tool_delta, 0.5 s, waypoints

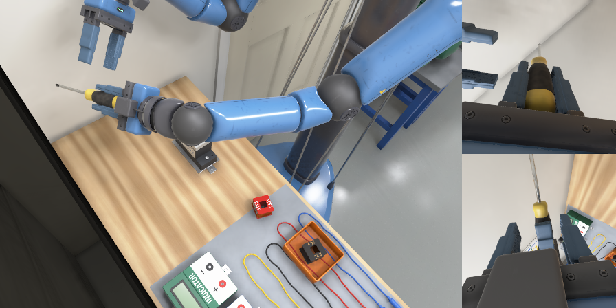R -224 533 546, -23 67 -71, 48 71 51, 56. L -213 576 481, -85 27 45, -18 65 -74, 30. Base. Camera 911, 8 85 53, 100 -9 0

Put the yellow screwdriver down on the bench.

R500500509 L498499502501499500470 B500500500
